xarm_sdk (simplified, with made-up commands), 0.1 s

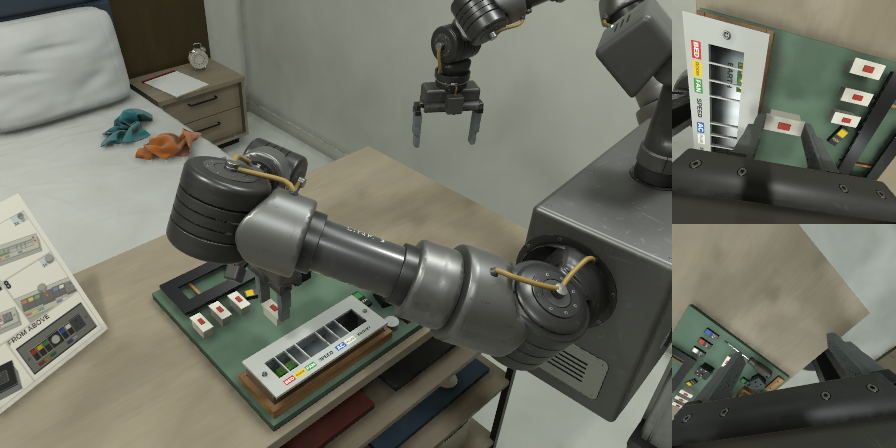R 510 -189 251, 0 0 -100, -62 -78 0, 110. L 505 299 104, 1 0 -100, 100 -7 1, 49. Base. Camera -124 779 848, 57 -58 -59, -71 -70 0
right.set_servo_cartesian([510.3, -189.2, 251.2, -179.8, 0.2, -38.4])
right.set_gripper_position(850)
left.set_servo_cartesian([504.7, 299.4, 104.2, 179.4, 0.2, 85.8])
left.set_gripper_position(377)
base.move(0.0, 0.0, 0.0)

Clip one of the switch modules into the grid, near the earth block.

right.set_servo_cartesian([510.5, -189.4, 251.0, -179.8, 0.1, -38.4])
left.set_servo_cartesian([454.9, 340.1, 110.3, 180.0, 0.1, 86.0])
left.set_gripper_position(300)
base.move(-0.1, 0.0, 0.0)
